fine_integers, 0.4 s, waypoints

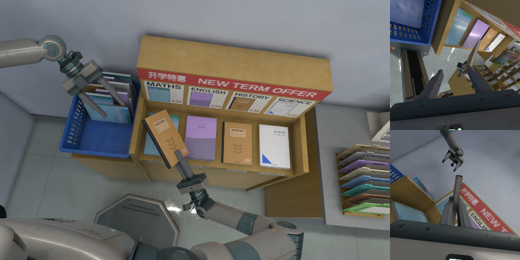R 428 -164 297, 67 66 34, 28 -64 71, 12. L 509 94 428, -30 -65 -70, 64 -68 36, 70. Base. Camera 194 -207 1248, 35 -1 -94, 21 -97 9
42766,-16360,29714,12079,12976,25156,1174,50940,9422,42800,23463,7404,-6995,6974,0,0,0

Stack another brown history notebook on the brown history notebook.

45951,-28110,27396,12928,14172,20133,33,54827,10054,37289,22381,14205,-3139,3274,5,4,1
